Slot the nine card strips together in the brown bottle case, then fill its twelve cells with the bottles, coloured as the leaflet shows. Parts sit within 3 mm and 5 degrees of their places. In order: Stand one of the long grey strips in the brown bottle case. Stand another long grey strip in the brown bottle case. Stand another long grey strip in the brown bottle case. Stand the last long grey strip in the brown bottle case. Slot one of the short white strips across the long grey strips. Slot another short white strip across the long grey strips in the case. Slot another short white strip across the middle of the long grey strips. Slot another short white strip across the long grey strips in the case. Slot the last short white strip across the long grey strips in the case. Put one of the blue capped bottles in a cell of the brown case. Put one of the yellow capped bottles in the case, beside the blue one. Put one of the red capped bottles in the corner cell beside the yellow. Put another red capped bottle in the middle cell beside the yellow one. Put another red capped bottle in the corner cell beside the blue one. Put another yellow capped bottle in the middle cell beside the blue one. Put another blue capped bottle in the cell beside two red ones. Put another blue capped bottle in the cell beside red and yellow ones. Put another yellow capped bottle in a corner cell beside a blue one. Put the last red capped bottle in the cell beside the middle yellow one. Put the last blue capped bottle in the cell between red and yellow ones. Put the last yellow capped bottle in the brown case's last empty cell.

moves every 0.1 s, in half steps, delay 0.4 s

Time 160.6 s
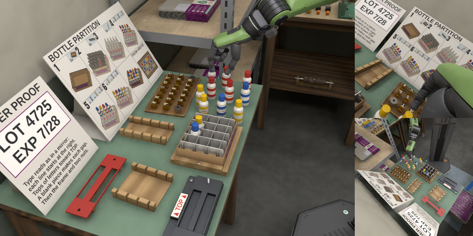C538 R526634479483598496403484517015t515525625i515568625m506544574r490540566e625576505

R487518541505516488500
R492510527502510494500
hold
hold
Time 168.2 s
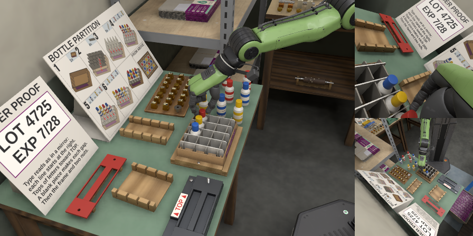C538 R511648448495599510402497482010t515530624i516565626m506544563r490542556e606586470

Rr500499505
Rm500500502
Rm500500502r500500502
R502488502m500500502
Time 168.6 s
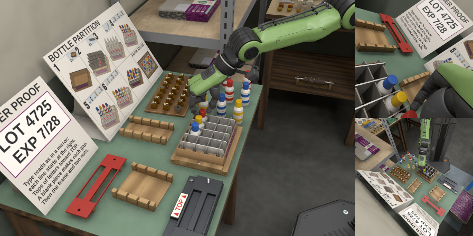C538 R511648448495599510402497482011t515528624i515566626m506543568r490541561e606586470

R504466506500504500500m500500502r500500501
R507452519502506500500m500500502
R513450535504506502500m500500502
R522460554508506503500t500497500i500502500m500500502
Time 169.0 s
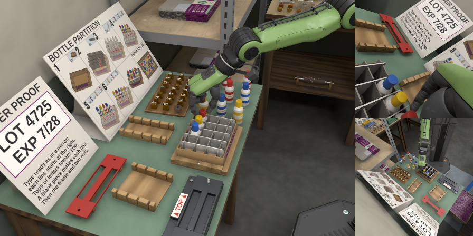C538 R511648448495599510402497482011t515528624i515566626m506543571r490540565e606586470

R531474572512504503500
R536488585514504501500
R539500593514504499500
R539508597514504499500
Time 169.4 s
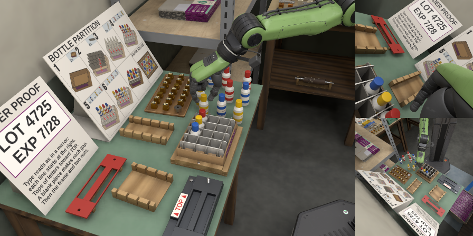C538 R513639453495599512401496485011t515528624i515566626m506543573r490540566e608586474

R539512599516502499500
R539514601516502499500
R541514601514502499500
R541514599514502499500
